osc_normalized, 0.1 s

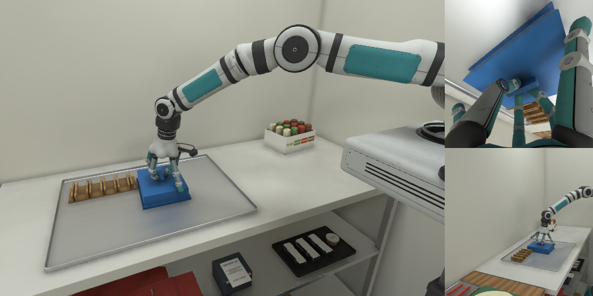R 619 531 925, 16 13 -98, 0 99 14, 22, tips 0 -7 147, 109 -35 133, 15 21 147, -14 20 147, -113 -37 129. Base. Camera -224 679 1375, 84 -38 -39, -41 -91 0

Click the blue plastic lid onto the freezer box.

[0.000, 0.000, 0.000, 0.000, 0.000, 0.000, 0.96, 0.000, 0.054, -0.041, -0.016, 0.006, 0.016, -0.032, -0.044, -0.032, 0.029, -0.043, -0.028, 0.019, 0.006, 0.016, 0.000, 0.000, 0.000]
